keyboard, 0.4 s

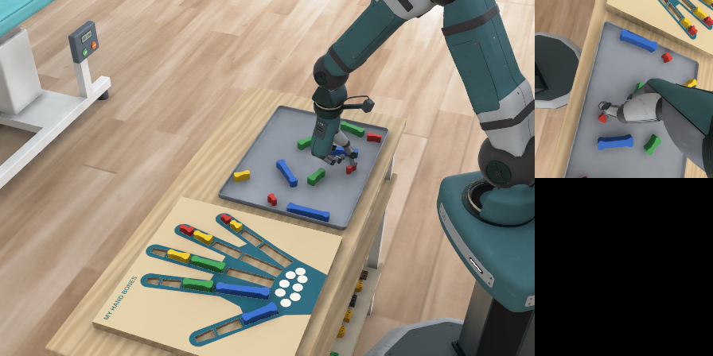R 165 958 1239, 46 80 39, -62 60 -51, 0, tips 55 42 118, 20 45 120, 5 41 64. Base. Camera 1001, 0 64 77, 100 0 0

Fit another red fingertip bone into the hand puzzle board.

> d10 f4 w7 q3
